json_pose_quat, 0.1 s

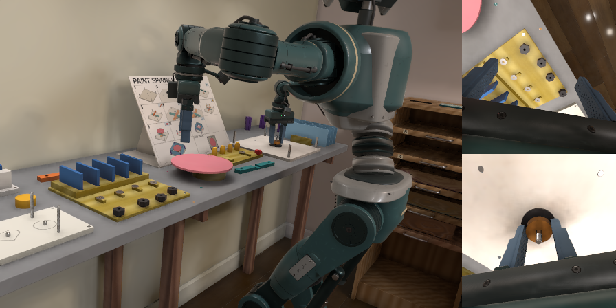R 415 -352 35, 0 -2 -100, 50 86 -1, 34. L 285 377 179, 0 0 -100, -68 73 0, 110. Base. Camera -336 1119 389, 53 -81 -25, -82 -57 10
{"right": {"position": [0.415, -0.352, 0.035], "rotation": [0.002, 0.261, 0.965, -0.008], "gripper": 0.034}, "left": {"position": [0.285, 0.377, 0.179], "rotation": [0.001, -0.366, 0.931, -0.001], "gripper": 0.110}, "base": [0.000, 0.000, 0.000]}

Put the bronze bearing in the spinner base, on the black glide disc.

{"right": {"position": [0.415, -0.352, 0.030], "rotation": [0.002, 0.262, 0.965, -0.007], "gripper": 0.024}}
